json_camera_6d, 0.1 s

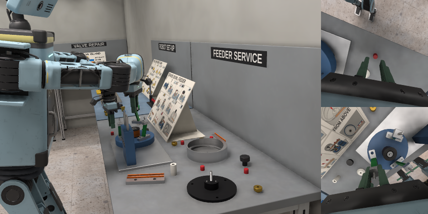R -118 12 1384, 6 97 24, -27 25 -93, 19. L -245 90 1514, 6 97 24, -39 -20 90, 31. Base. Camera 494, -6 -97 -24
{"right": {"position": [-0.118, 0.012, 1.384], "rotation": [0.960, 0.014, -0.279, -0.274, 0.247, -0.930], "gripper": 0.019}, "left": {"position": [-0.245, 0.090, 1.514], "rotation": [-0.918, 0.153, -0.365, -0.391, -0.198, 0.899], "gripper": 0.031}, "base": [0.000, 0.000, 0.000]}

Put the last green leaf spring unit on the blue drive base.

{"right": {"position": [-0.118, 0.017, 1.386], "rotation": [0.960, 0.011, -0.280, -0.274, 0.246, -0.930], "gripper": 0.000}, "left": {"position": [-0.245, 0.090, 1.513], "rotation": [-0.918, 0.153, -0.365, -0.391, -0.198, 0.899], "gripper": 0.031}, "base": [0.000, 0.000, 0.000]}
